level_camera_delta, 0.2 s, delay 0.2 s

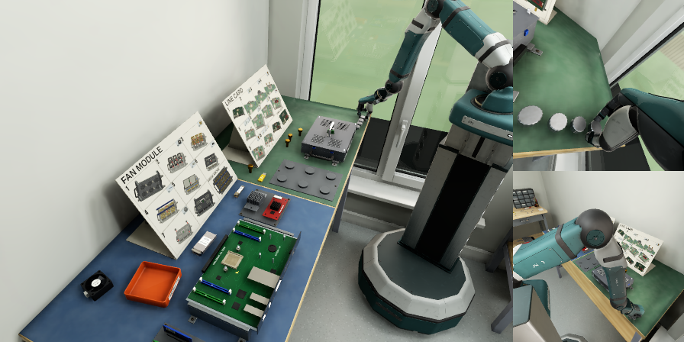R 530 826 1488, 0 100 0, -54 0 84, 9, tips 15 30 124, 16 65 125, 6 44 63. Base. Camera 832, 0 62 79, 100 0 0

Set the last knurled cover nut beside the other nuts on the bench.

R500501500500500500505t500497500i500503500m500500500 B500500500
